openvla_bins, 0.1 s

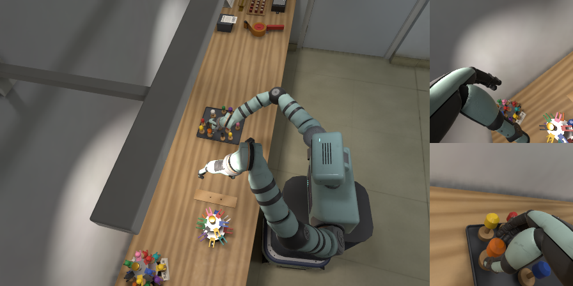R -31 -76 1701, -26 63 73, -52 -73 45, 37, tips 13 15 104, 18 64 105, 3 64 105. L 9 106 927, 6 49 87, 99 7 -10, 81, tips 13 10 103, 18 -89 104, 3 -90 105. Base. Camera 1498, -6 -49 -87

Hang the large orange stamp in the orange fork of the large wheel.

128 128 128 128 128 128 85 128 129 128 128 127 128 128 127 128 128 128 128 128 128 128 255 128 128 128 128 128 128 128 128 128 128 128 128
